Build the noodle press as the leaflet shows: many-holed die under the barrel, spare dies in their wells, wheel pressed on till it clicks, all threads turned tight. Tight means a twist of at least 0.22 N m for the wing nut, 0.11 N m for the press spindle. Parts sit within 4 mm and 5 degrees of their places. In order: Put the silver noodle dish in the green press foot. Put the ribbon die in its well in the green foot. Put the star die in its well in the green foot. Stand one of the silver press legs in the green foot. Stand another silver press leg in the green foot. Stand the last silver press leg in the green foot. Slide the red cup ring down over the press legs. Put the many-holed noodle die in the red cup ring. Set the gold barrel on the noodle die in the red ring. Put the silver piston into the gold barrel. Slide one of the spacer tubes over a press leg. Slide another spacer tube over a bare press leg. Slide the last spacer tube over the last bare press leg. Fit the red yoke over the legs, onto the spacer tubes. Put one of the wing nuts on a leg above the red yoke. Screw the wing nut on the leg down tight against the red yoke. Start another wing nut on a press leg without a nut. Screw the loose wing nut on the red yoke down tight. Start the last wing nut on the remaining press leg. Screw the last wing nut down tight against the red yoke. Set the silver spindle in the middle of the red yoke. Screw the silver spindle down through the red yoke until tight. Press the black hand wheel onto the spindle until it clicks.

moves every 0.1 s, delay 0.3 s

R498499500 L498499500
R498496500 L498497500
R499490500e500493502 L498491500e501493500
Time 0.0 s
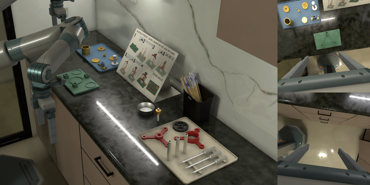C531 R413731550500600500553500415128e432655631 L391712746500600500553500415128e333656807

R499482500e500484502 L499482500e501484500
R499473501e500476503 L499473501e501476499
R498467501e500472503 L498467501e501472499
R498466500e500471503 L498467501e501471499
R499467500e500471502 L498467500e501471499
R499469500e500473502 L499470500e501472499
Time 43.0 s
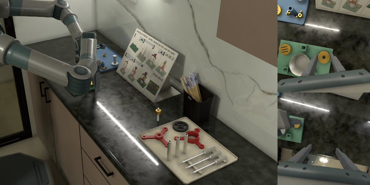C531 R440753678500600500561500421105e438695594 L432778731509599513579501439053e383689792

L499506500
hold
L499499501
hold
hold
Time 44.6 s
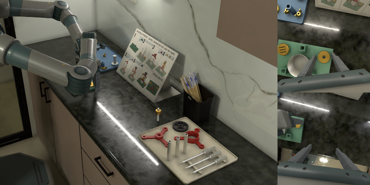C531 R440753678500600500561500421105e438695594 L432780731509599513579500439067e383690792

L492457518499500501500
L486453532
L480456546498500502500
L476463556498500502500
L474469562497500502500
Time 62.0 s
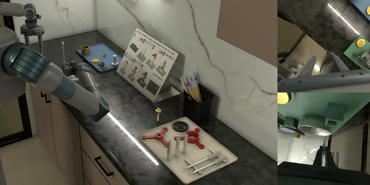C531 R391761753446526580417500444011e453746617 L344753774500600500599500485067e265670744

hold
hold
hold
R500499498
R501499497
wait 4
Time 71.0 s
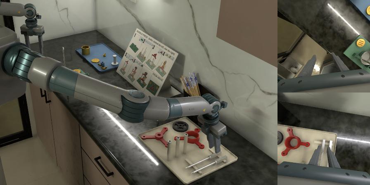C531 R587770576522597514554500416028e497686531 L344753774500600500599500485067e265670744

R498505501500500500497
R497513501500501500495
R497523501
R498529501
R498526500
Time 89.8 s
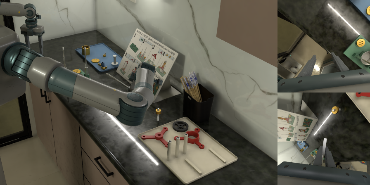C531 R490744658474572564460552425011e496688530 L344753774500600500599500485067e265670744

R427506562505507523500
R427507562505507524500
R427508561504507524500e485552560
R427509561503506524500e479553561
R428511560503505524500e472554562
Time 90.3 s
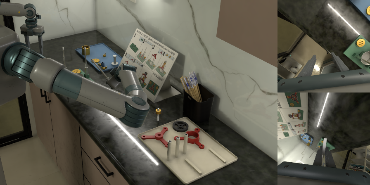C531 R461746683462558572437541434011e497704549 L344753774500600500599500485067e265670744

R428513560503505523500e464556561
R430514559503504522500e458554560
R434516555502503519500e456549556
R442518548501503517500e457541549
R456519536501502513500
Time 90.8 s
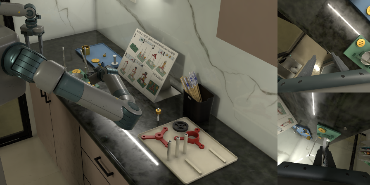C531 R432751707451540577422520441011e488725573 L344753774500600500599500485067e265670744

R470519524501502510500
R485516513
R493512505
R498507501500500501500
hold
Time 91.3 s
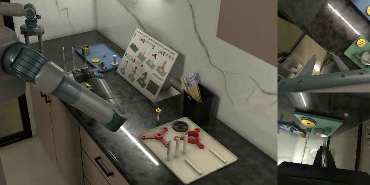C531 R410758726446528580418502443011e473741591 L344753775500600500599500485067e265670744

R500501499
hold
hold
hold
hold
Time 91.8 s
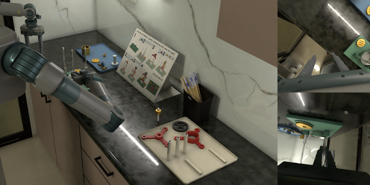C531 R408761727446526580417500444011e471743592 L344753774500600500599500485067e265670744

hold
R501498498
hold
R501498497
hold
R500499498
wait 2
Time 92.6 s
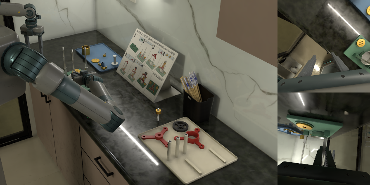C531 R408761727446526580417500444011e471743592 L344753774500600500599500485067e265670744

hold
R499500498
R499503497
R499505496
R499506496
R500506497
R500506498
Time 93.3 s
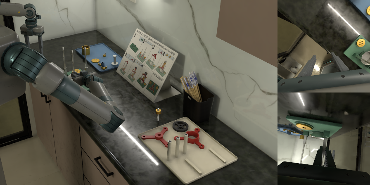C531 R408762727446526580417500444011e471743592 L344753774500600500599500485067e265670744

R499506499
R499506499
R500507499
R500506499
R500506498
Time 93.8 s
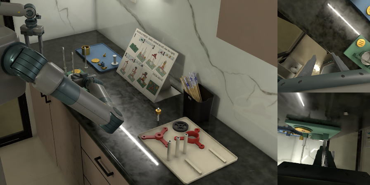C531 R408765726446526580417500444011e470744591 L344753774500600500599500485067e265670744

R500506498
R500506498
R500506499
R500506499
hold
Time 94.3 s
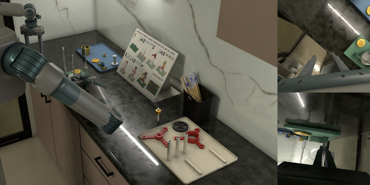C531 R408769726446526580417500444011e469745591 L344753774500600500599500485067e265670744

R500498499
hold
hold
hold
hold
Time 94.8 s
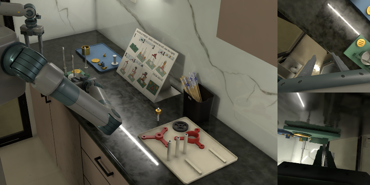C531 R408770726446526580417500444011e468745591 L344753774500600500599500485067e265670744

hold
R500499498500500500514
hold
R500499498
R502497495
R506493490
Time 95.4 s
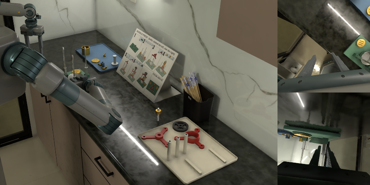C531 R408770726446526580417500444025e469745591 L344753774500600500599500485067e265670744

R514486481499500499500
R523479472498500496500
R535477464496499493500
R546479460495498489506
R555484457493497487500
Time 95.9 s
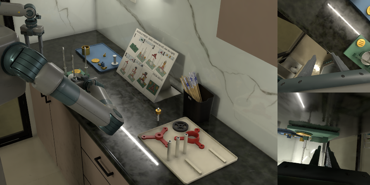C531 R411767723446527580417500444025e470744589 L344753775500600500599500485067e265670744

R559488456493496486507e538454467
R561492454492495485500
R562494454491495485507
R562495454491495484500
R562496454491495485508
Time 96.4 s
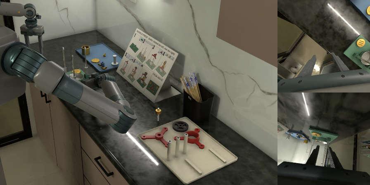C531 R431761707449542575420509441038e484731575 L344753774500600500599500485067e265670744

R562498453491494485500
R563498453491494485507
R563499453490494486500
R563499454490494486507
R562500453490493486500e508470480
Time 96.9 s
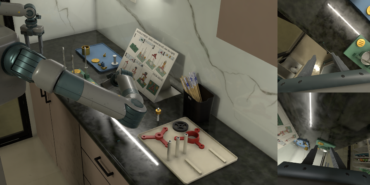C531 R456760689455561566427518434060e494714561 L344753774500600500599500485067e265670744

R563500453491493486508e507471482
R563501453490493487500
R563501453490493487506
R563501453490493487500
R563501453490493487503
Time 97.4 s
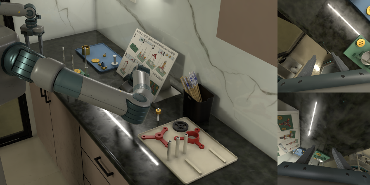C531 R482760671464576553437522425075e498701551 L344753774500600500599500485067e265670744

R564501452489493488500
R563502452489492488500
R564502452489492488500
R563502453489492488500
R563503453488492488500e504491507
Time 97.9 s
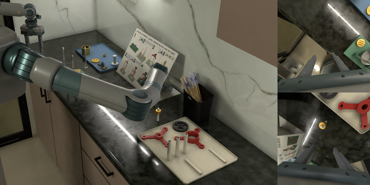C531 R508761652473588539449521417084e499693545 L344753774500600500599500485067e265670744

R563503452488491488500e504491508
R563504452487491488500e504492511
R564505452487491488500e505494515
R563506453488492489500
R563508454488492490500
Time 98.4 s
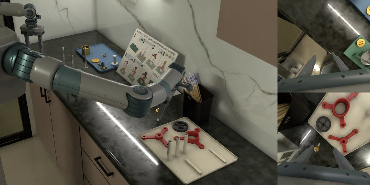C531 R534762633484596522463515408084e500689545 L344753774500600500599500485067e265670744

R557510458490493491500
R549513463490494492500
R535514473493495494500
R522514483495497496500
R510512492
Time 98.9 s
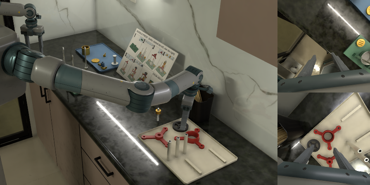C531 R559765615495600506475504403084e502688550 L344753774500600501599500485067e265670744

R504509497
R501505499
R499503500
R499501500500500499500
hold
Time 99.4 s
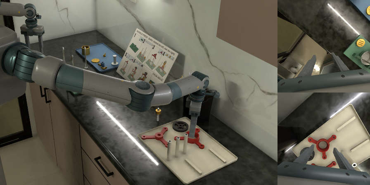C531 R566770609499600500478500402084e502689555 L344753774500600500599500485067e265670744

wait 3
R498499500
hold
hold
R498499500
hold
hold
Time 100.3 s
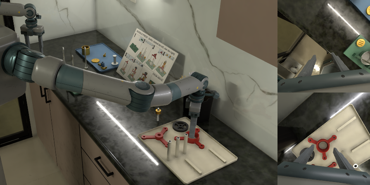C531 R566771609500600500478500402084e502690555 L344753774500600500599500485067e265670744

hold
R499504501500500500495
R500510502500500499493
R500519502
R500524502
R500521501500499500500
R500515500
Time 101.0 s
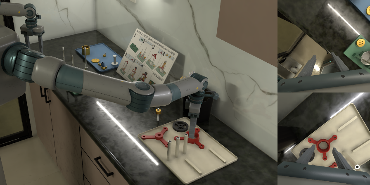C531 R566773610500600500478500402077e502691555 L344753774500600500599500485067e265670744

R499508499
R498504500
hold
hold
R499499499500500500460
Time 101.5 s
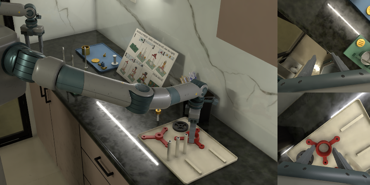C531 R566780610500600500479500402077e501694558 L344753774500600500599500485067e265670744

R499499499500500500460
R499499499500500500460
R499499499500500500490
R499499499500500500490
R499499499500500500490
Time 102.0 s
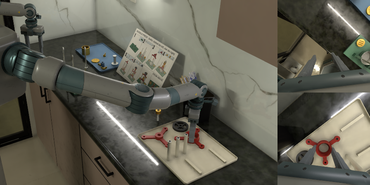C531 R566781610500600500479500402065e501694558 L344753774500600500599500485067e265670744

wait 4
R499492500
R499485500
R497474502500501500500e503487498
R493466505
R482463514500502499500
R469462524500503500500
R455463537500504500500
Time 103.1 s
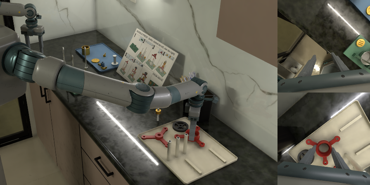C531 R566777611500600500479500402065e502693557 L344753774500600500599501485067e265670744

R445464545500505500500
R438466551500506500500
R434468554500506501500e503496517
R432470556501506501500e504496524
R432471556501506501500
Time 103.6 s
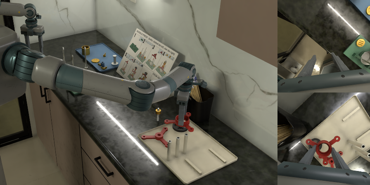C531 R552763623501600500474500404065e502688553 L344753774500600500599500485067e265670744

R432472556500506501500
R432472556500506501500
R432473557500506501500
R432474556500506500500e500499553
R432475556500506500500
